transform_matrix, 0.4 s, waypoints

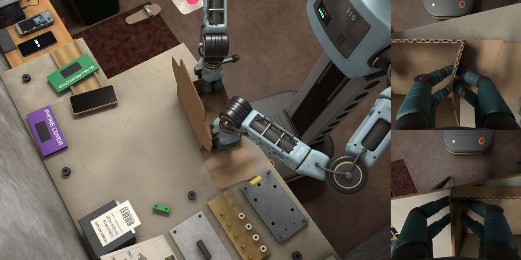R 432 -79 36, 0 -4 -100, -1 100 -4, 10, tips 19 -13 127, 19 14 128, -19 14 128, -19 -12 127. L 462 119 24, 2 -7 -100, -1 100 -7, 0, tips 17 2 129, 19 -10 130, -19 -8 130, -19 4 128. Base. Camera 745 471 1114, -18 -35 -92, -93 35 5
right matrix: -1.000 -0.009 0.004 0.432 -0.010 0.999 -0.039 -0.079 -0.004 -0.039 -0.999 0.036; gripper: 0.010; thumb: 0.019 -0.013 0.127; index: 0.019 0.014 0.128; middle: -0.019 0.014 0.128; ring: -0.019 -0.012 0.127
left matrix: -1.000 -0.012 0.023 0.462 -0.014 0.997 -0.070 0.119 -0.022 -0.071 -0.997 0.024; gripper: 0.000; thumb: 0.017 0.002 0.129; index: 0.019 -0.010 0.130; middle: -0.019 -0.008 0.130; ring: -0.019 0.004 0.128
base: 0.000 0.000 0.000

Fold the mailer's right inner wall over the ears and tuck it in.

right matrix: -1.000 -0.012 -0.002 0.433 -0.012 0.999 -0.035 -0.079 0.003 -0.035 -0.999 0.035; gripper: 0.000; thumb: 0.019 -0.002 0.123; index: 0.019 -0.011 0.114; middle: -0.019 -0.010 0.115; ring: -0.019 0.012 0.113
left matrix: -1.000 -0.012 0.005 0.461 -0.013 0.998 -0.066 0.119 -0.004 -0.066 -0.998 0.014; thumb: 0.019 -0.023 0.112; index: 0.019 0.030 0.099; middle: -0.019 0.030 0.100; ring: -0.019 -0.031 0.099
